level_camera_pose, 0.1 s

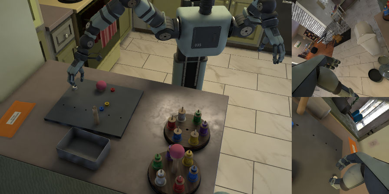R -331 841 1077, 1 100 0, -67 0 -74, 31, tips 13 17 105, 20 61 106, 6 61 106, -8 33 55. L 511 629 990, 0 100 0, -38 0 92, 81, tips 13 10 103, 18 -89 104, 3 -89 105, -11 -90 102. Base. Camera 910, 0 66 75, 100 0 0
R417710519501600500433500426031t500500500i500500500m500500500r500500500 L628657497500600500462500592081t500500500i500500500m500500500r500500500 B500500500

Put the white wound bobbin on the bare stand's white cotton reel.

R412713522501600500431500428031t500499500
